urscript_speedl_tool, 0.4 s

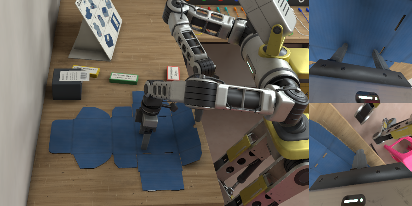R 216 1045 1438, 1 100 1, 91 -1 -42, 0. L 20 1077 1346, -14 99 -1, 9 0 -100, 75. Base. Camera 1093, 3 57 82, 100 -5 0

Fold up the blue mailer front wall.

speedl(in_tool([0.026, 0.043, 0.085, 0.00, 0.00, 0.00]), a=5) # right
rq_move(255) # right
speedl(in_tool([0.000, 0.000, 0.000, 0.00, 0.00, 0.00]), a=5) # left
rq_move(81) # left
set_base([0.000, 0.000, 0.000])
